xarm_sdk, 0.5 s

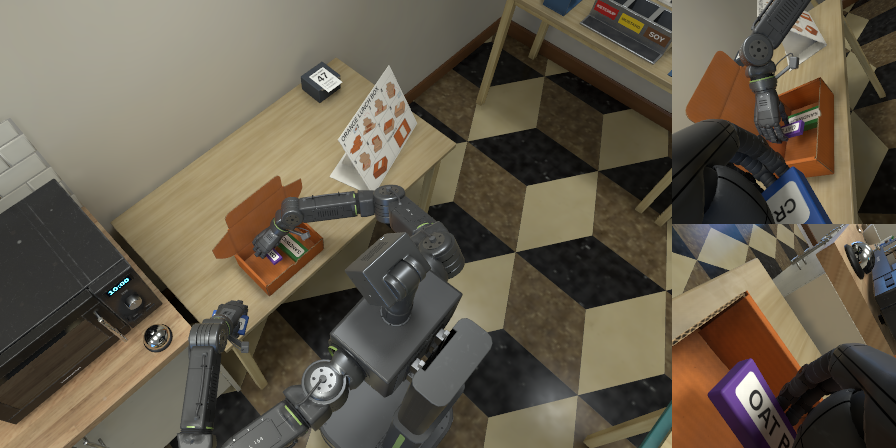R 566 -32 877, 25 -2 -97, 7 100 0, 31, tips 13 16 105, 17 60 105, 3 59 105, -10 55 103, -24 56 92. L 376 221 1086, 0 0 -100, -50 87 0, 46, tips 13 -9 105, 17 -68 105, 3 -68 105, -11 -68 102, -23 -74 92. Base. Camera -134 371 2437, 34 -35 -87, -74 -67 -2
right.set_servo_cartesian([566.1, -32.0, 877.3, -180.0, 14.7, 175.9])
right.set_gripper_position(325)
right.move_thumb(13.2, 15.9, 104.7)
right.move_index(17.1, 59.6, 105.3)
right.move_middle(3.5, 59.0, 105.1)
right.move_ring(-9.9, 55.4, 102.6)
right.move_little(-23.6, 55.7, 91.6)
left.set_servo_cartesian([375.9, 220.8, 1086.4, -179.8, -0.2, -149.9])
left.set_gripper_position(488)
left.move_thumb(12.7, -9.2, 104.7)
left.move_index(17.5, -67.9, 105.3)
left.move_middle(3.4, -68.2, 104.9)
left.move_ring(-10.6, -67.7, 102.1)
left.move_little(-23.0, -74.1, 92.0)
base.move(0.0, 0.0, 0.0)

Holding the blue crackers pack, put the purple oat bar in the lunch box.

right.set_servo_cartesian([568.7, -31.7, 797.6, -180.0, 14.8, 175.9])
right.set_gripper_position(175)
right.move_thumb(13.2, 18.9, 104.7)
right.move_index(17.1, 57.6, 105.3)
right.move_middle(3.5, 57.0, 105.1)
right.move_ring(-9.8, 54.8, 102.6)
left.set_servo_cartesian([376.3, 220.9, 1086.4, -179.8, -0.2, -149.9])
left.set_gripper_position(330)
left.move_thumb(12.3, -22.2, 103.7)
left.move_index(17.3, -61.1, 104.7)
left.move_middle(3.5, -65.0, 104.2)
left.move_ring(-10.4, -65.1, 101.7)
left.move_little(-23.3, -75.2, 91.2)
base.move(0.1, 0.0, 0.0)
